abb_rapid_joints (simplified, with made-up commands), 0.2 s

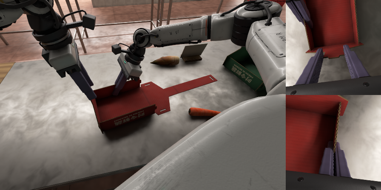R joints 93 50 -110 87 -61 50 -55, 540 -183 19, 13 51 -85, 98 -22 2, 2. L joints 103 -1 -95 66 -71 84 -37, 481 -83 145, -3 -14 -99, -97 23 0, 49. Torso joints 338. Base. Head -35 49. Camera 131 -44 465, 54 -38 -75, -58 -82 0
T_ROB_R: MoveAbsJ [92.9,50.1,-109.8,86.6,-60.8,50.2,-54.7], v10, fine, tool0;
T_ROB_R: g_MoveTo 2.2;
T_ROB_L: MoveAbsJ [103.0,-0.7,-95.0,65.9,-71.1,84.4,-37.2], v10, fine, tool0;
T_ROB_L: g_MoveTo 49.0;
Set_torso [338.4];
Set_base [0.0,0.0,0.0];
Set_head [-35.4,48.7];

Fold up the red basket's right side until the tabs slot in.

T_ROB_R: MoveAbsJ [91.5,49.4,-109.9,85.6,-60.2,50.3,-55.8], v50, fine, tool0;
T_ROB_R: g_MoveTo 0.0;
T_ROB_L: MoveAbsJ [102.4,-1.1,-95.1,65.2,-71.4,83.7,-37.6], v20, fine, tool0;
T_ROB_L: g_MoveTo 43.4;
Set_torso [337.4];
